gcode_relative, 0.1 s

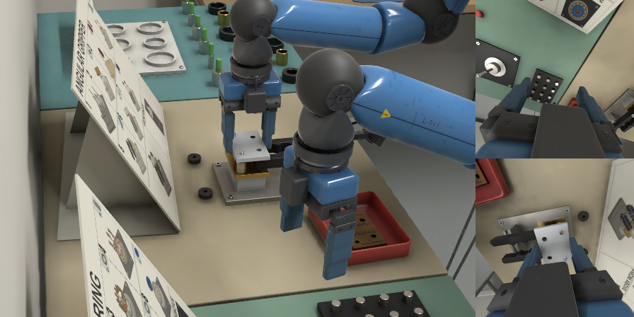R 524 -168 87, 0 0 -100, 100 1 0, 57. L 534 217 162, 0 0 -100, 24 -97 0, 94. Base. Camera 819 961 770, -20 -83 -52, -98 22 4

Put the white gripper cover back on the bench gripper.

T1 G91 G1 X-0.3 Y0.0 Z-1.4 A0.0 B0.0 C0.0 S47.5
